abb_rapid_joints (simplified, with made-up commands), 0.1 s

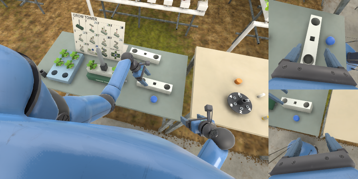R joints 13 -28 140 21 -86 142, 351 -196 204, 47 25 -85, 48 -88 0, 80. L joints 3 18 70 38 -88 91, 557 105 97, 5 -61 -79, -100 -9 1, 79. Torso joints 706. Base. Camera 89 22 891, 41 16 -90, 36 -93 0
T_ROB_R: MoveAbsJ [12.6,-28.4,139.6,20.6,-86.0,142.1], v10, fine, tool0;
T_ROB_R: g_MoveTo 80.0;
T_ROB_L: MoveAbsJ [3.2,18.5,70.2,37.9,-88.1,90.9], v10, fine, tool0;
T_ROB_L: g_MoveTo 79.0;
Set_torso [705.9];
Set_base [0.0,0.0,0.0];

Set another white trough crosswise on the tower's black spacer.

T_ROB_R: MoveAbsJ [12.6,-28.5,139.6,20.6,-86.0,142.0], v10, fine, tool0;
T_ROB_L: MoveAbsJ [2.6,20.5,65.7,37.4,-86.8,88.2], v200, fine, tool0;
Set_base [-0.1,-0.2,0.0];
